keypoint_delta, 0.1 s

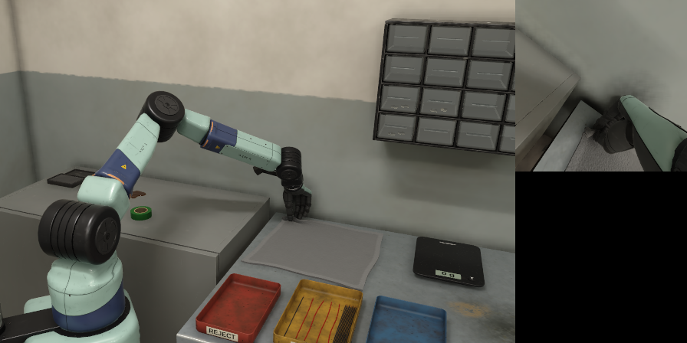R 120 649 1383, -1 100 -3, 35 4 94, 0, tips 14 37 124, 22 50 125, 3 50 125, -13 47 121, -28 49 110. Camera 624, 1 34 94, 100 -2 0

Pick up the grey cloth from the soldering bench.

R495485488499500499499500499t507542476i496476487m502488493r500500500l500500500
